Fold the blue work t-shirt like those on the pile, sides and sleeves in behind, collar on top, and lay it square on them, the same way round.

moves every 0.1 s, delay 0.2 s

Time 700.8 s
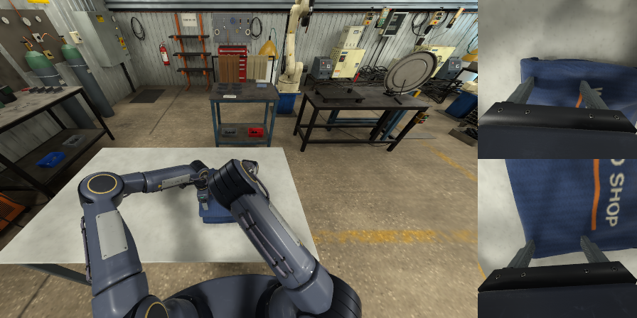C542 R510679372500600500490500599085e495571313 L457679369500600500490500599085e404590320

R500511499 L500510499
R501510499 L500510499
R501509500 L501509499
R501507500 L501508499
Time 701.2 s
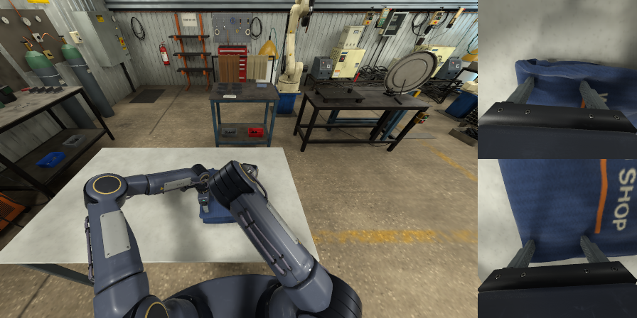C542 R510684372501600500490500599085e495574315 L456684369500600500490500600085e404593321

R501506499 L500506499
L500506499
R501505499 L501506499
L501505499
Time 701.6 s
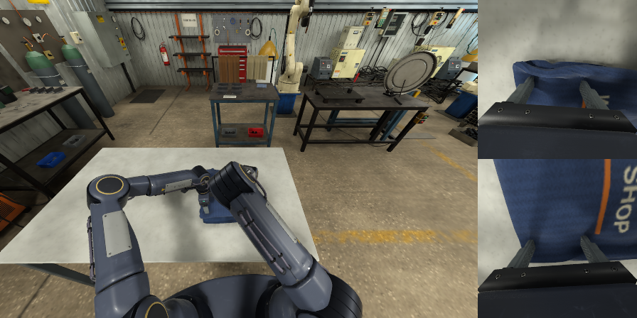C542 R510686373500600500490500599085e495575316 L457686370500600500490500600085e405594322

R501503499 L500503499
R501501499 L500501499
R501497499 L501497499
R501491499 L501491499
R501484499 L501485499
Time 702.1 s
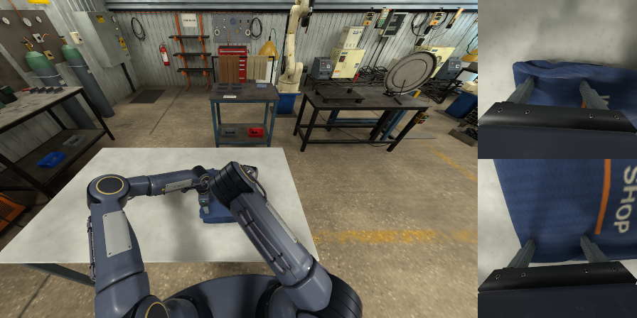C542 R510686373500600500490500599085e495575316 L456686370500600500490500599085e405593322

R501479499 L501479499
R500479499e505487495 L501478498
R500482499e505489496 L500481499
R501488499e502495498 L501489499
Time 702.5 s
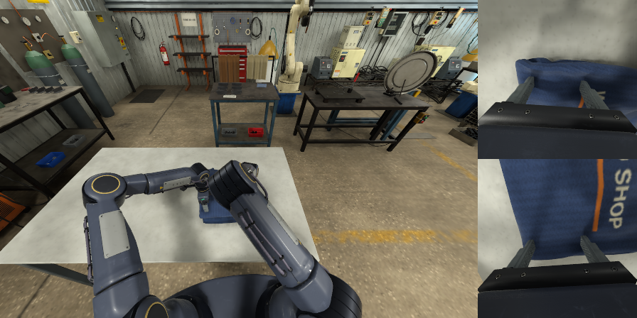C542 R510680372500600500490500599085e495571313 L457681369500600500490500599085e404590320

L501495499
hold
hold
R493499502 L495499504
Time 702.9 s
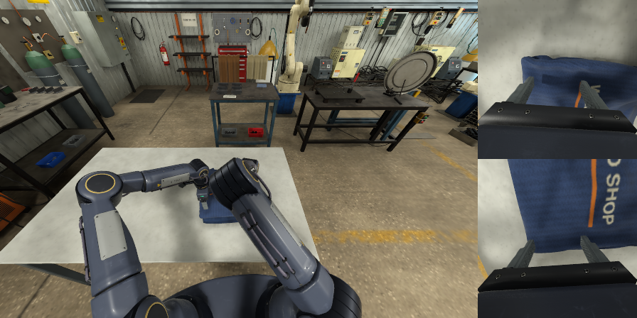C542 R510675372500600500490500599085e496568312 L457676369500600500490500599085e404587319

R484498505 L489498509
R475498508 L484498514
R471499509 L482499517
R473503508 L484502517
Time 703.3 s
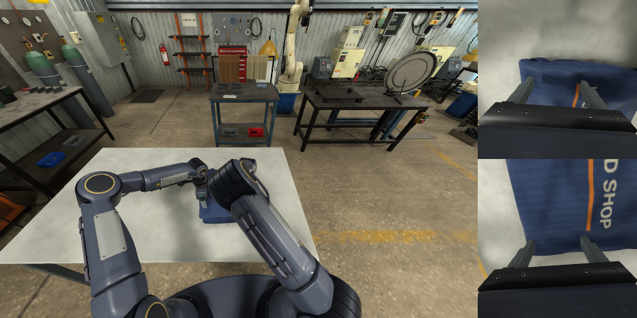C542 R505675374501600500490500599085e493571311 L453675372500600500490500600085e403588319

R479506507 L488506514
R488509503 L496510507
R495512500 L501512502
R499513499 L504513500
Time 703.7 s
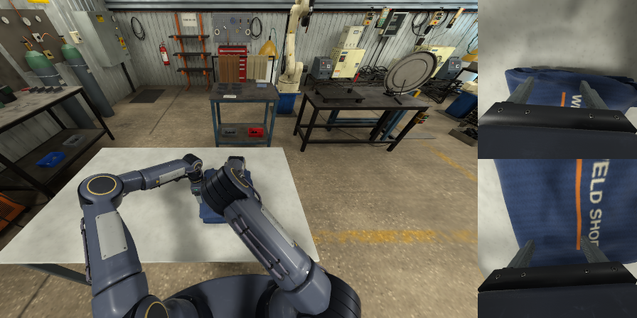C542 R495677378501600500490500599085e490576311 L447677379500600500490501599085e403592320

R501513499 L506513500
R502512500 L507512500
R503511500 L507511500
R503510499 L507509499
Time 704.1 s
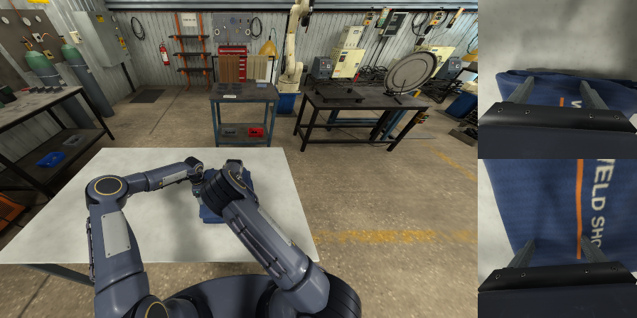C542 R494683378501600500490500599085e490579313 L449683379500600500490500599085e405595322

R503508499 L506508499
R502506499 L504506499
L503505499
R502503499
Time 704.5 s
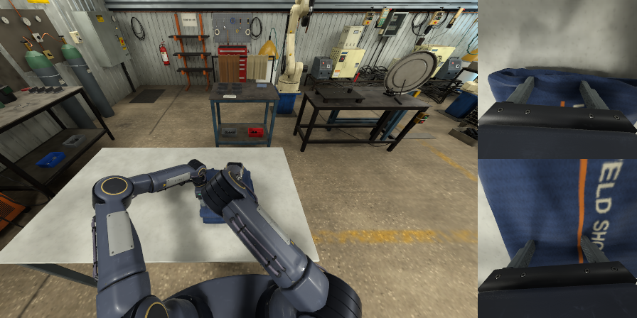C542 R495686378500600500490500599085e490581314 L451686380500600500490500599085e406597323

hold
R501501499499500500500 L503502499
R501498498 L503499499
R502492498 L502494499
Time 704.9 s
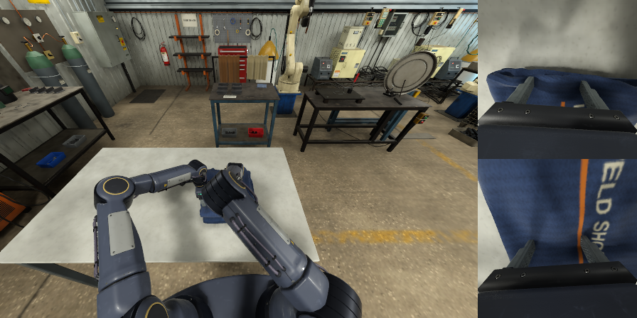C542 R495687378500600501490499599085e490581315 L451686380500600500490500599085e406597324

R502486499 L502488499
R502481499 L501481498
R501479499 L500478498
R501485499 L500485499
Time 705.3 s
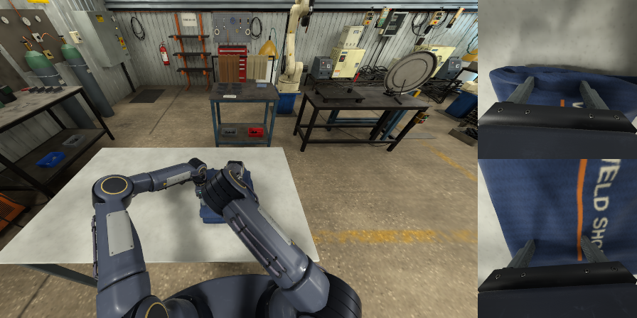C542 R495682378500600500490500599085e490578313 L452682379500600500490500599085e406594322

L500494499
hold
hold
R504495498500500500503 L499496498
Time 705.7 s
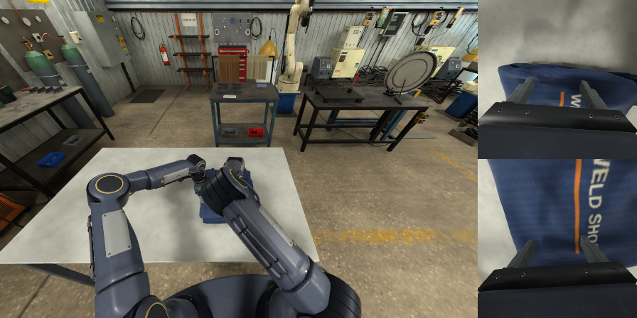C542 R495678378500600500490500599085e490576312 L451678379500600500490500600085e406592322

R508490498500500500506 L496491497500499500506
R513484498 L493485495
R517481498500500500511 L491480494500500500511
R522478498 L488477492
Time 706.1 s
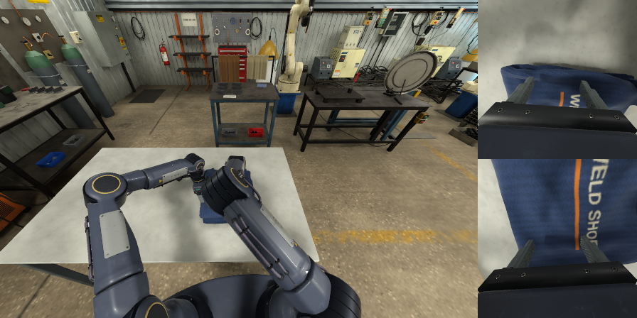C542 R497675377500600500490500599091e491575311 L450676379500600500489500599085e405591321

R526476497500500500505 L485476490500500500507
R529476496 L483477489
R529478495e517482499 L483478488
R531480495 L482479487
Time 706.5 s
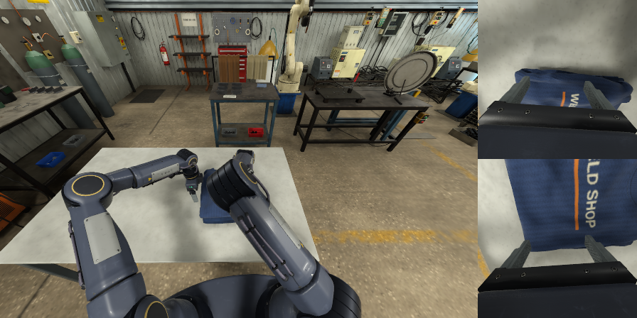C542 R508665377500600500490500599101e496566310 L443665375500600500489500599100e399583314

R532482495500500500503 L483481486500500500503
R532482494 L482482486e487491483
R533483493 L482483485
R533484492 L481484483
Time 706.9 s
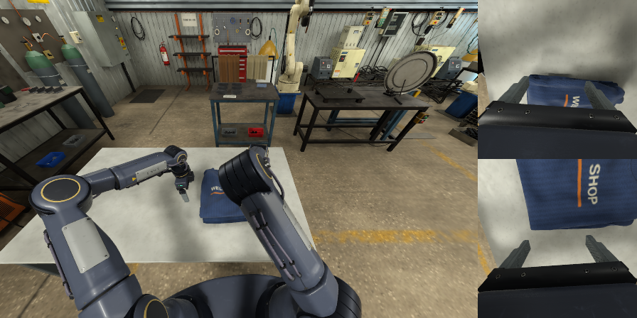C542 R520658375500600500490500599104e502560309 L436658370500600500489500599103e395578308

R534485492 L482485483500500501503
R534486491 L482486483
R534487491500500500504 L482487482
R534488490 L481487481
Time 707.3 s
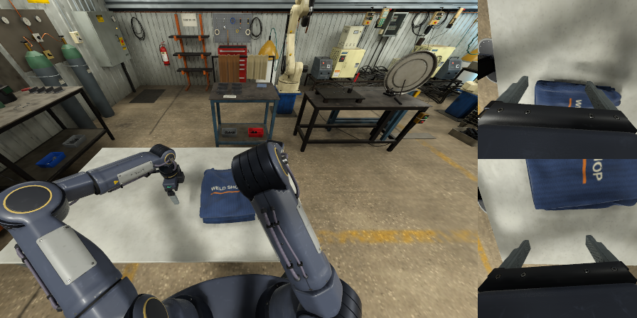C542 R533651372500600500490500599104e509554308 L428651364500600501489499599106e390573299

R533489491500500500505 L482488482
R535489490e514494501 L481489481
R534490490e509497502 L482490481499500500503
R531492491e509498503 L483492482
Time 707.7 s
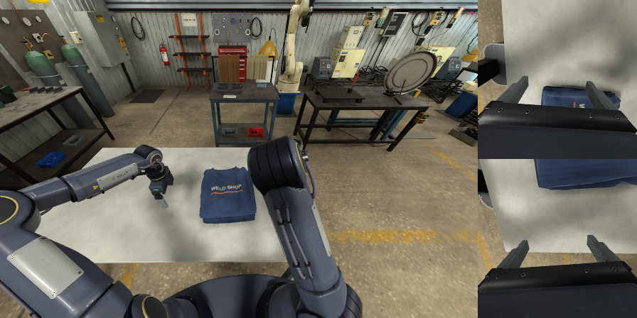C542 R549646368500600500490500599109e517549307 L418646355500600501489499599106e385567287

R526494492e510498503 L486493485
R521495494e507499503 L490495488500500500500
R515496495e502502503 L493496492
R508498497 L496498495
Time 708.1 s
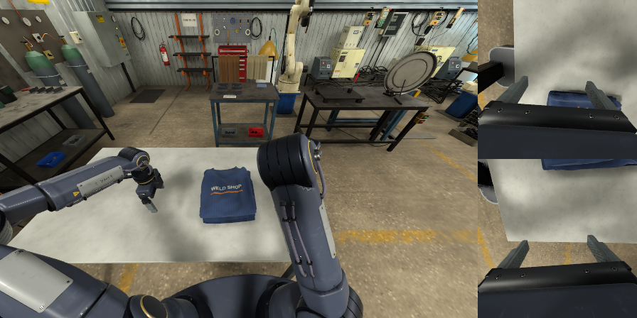C542 R560643365500600500490500599109e521548307 L412643350500600500489500599109e384564280

hold
L501499499
hold
hold
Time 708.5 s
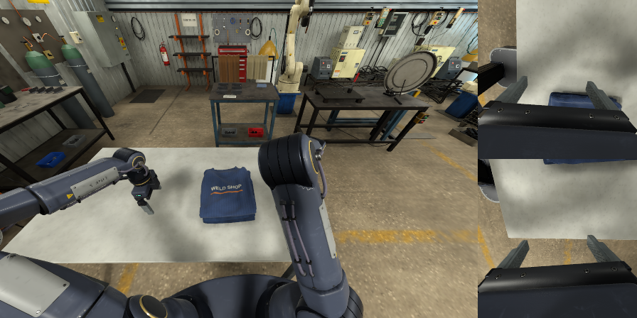C542 R563642364500600500490500599109e521548308 L411642348500600500489500599109e384563278

hold
hold
hold
hold
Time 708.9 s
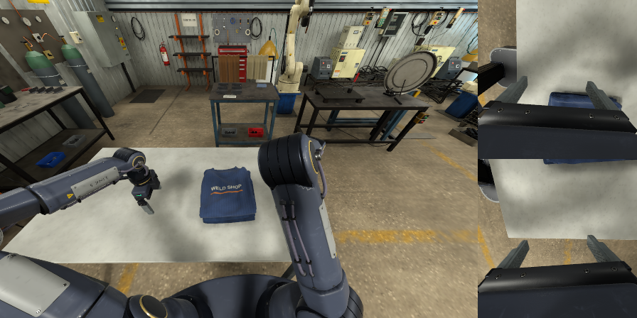C542 R563642364500600500490500599109e521548308 L411642348500600500489500599109e384563278

hold
hold
hold
hold
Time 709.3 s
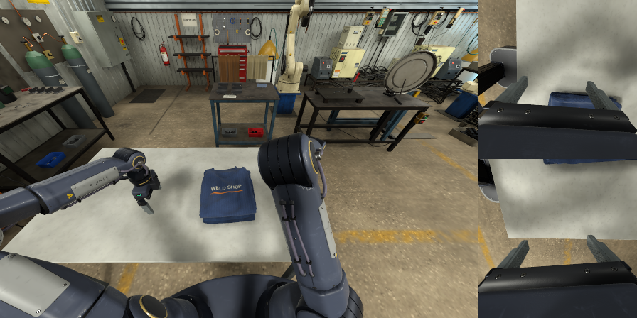C542 R563642364500600500490500599109e521548308 L411642348500600500489500599109e384563278

done
